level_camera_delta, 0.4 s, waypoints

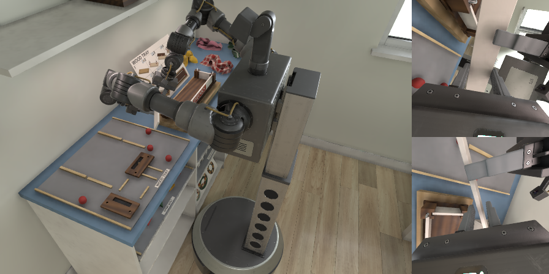R -210 753 1114, -42 91 -5, -90 -42 -12, 26. L -215 765 1042, 90 42 12, 42 -91 5, 47. Base. Camera 948, 2 67 74, 100 -3 0

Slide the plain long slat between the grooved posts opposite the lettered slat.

R499504500500500500474 L500500500500500500490 B500500500
